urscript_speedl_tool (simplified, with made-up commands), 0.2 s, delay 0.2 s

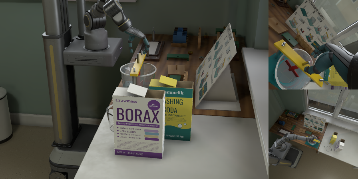R 9 605 1701, -1 100 0, 99 0 -14, 44, tips 13 11 104, 17 68 105, 3 68 105. Base. Camera 821, -1 42 91, 100 1 0

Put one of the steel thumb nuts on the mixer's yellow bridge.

speedl(in_tool([0.188, 0.132, 0.055, -0.01, 0.00, 0.05]), a=5)
rq_move(121)
set_thumb([0.000, 0.000, 0.000])
set_index([0.000, 0.000, 0.000])
set_middle([0.000, 0.000, 0.000])
set_base([0.000, 0.000, 0.00])
